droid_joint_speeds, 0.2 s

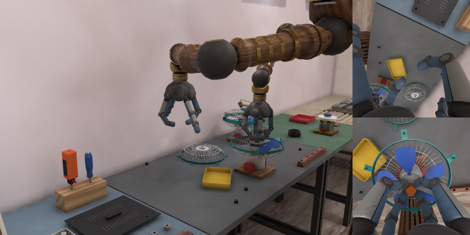R joints 20 94 -121 123 75 -62 -113, 462 -1 176, 0 0 -100, -79 -62 -1, 28, tips 0 -23 179, 23 0 179, 0 24 179, -24 0 179. L joints 75 83 -94 116 82 -90 -73, 578 422 298, 0 -1 -100, 40 92 -1, 46, tips 0 33 163, 146 0 157, 0 -33 163, -144 0 160. Torso joints 474. Base. Camera -298 1415 653, 65 -72 -24, -74 -67 0

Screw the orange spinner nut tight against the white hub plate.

[0.00, 0.00, 0.00, 0.00, 0.00, 0.00, 0.00, 0.94, 0.000, -0.022, -0.005, 0.007, 0.000, 0.001, 0.000, -0.013, -0.001, -0.015, 0.005, 0.001, 0.00, 0.00, 0.00, 0.00, 0.00, 0.00, 0.00, 0.76, 0.000, 0.000, 0.000, 0.000, 0.000, 0.000, 0.000, 0.000, 0.000, 0.000, 0.000, 0.000, 0.000, 0.000, 0.000, 0.00]
